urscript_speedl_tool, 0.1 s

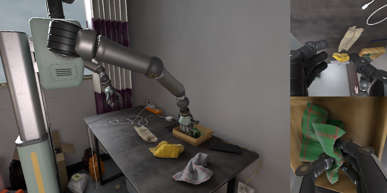R 271 484 959, 25 95 20, -75 32 -58, 1, tips 0 -11 145, 23 -2 145, 0 7 149, -23 -2 145. L -238 331 1197, 43 78 -46, 83 -14 54, 40, tips 0 30 145, 23 -28 147, 0 -28 147, -23 -28 147. Base. Camera 1255, -1 23 97, 100 4 0

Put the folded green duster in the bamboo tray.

speedl(in_tool([0.000, 0.000, 0.000, 0.00, 0.00, 0.00]), a=5) # right
rq_move(255) # right
set_thumb([0.000, -0.077, 0.021]) # right
set_index([0.000, 0.084, 0.014]) # right
set_middle([0.000, 0.083, 0.018]) # right
set_ring([0.000, 0.078, 0.011]) # right
speedl(in_tool([0.000, 0.000, 0.000, 0.00, 0.00, 0.00]), a=5) # left
rq_move(174) # left
set_thumb([0.000, 0.000, 0.000]) # left
set_index([0.000, 0.000, 0.000]) # left
set_middle([0.000, 0.000, 0.000]) # left
set_ring([0.000, 0.000, 0.000]) # left
set_base([0.000, 0.000, 0.00])
